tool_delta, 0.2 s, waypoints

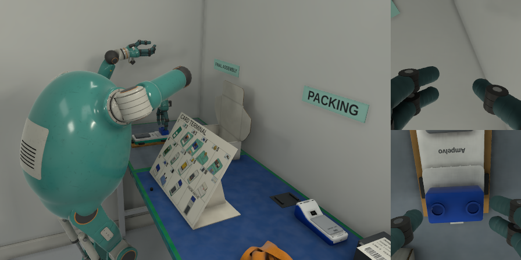R -154 569 1572, 1 100 2, -40 -2 92, 66, tips 0 -42 146, 12 41 147, -12 41 147. L -239 168 1736, 78 -23 58, -61 -46 64, 33, tips 0 26 146, 12 -24 147, -12 -25 147. Base. Camera 659, 1 35 94, 100 -4 0

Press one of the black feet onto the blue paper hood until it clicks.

R497491490500500505479t500512500i500488500m500488500 L500500500500500500499t500500500i500500500m500500500 B500500500
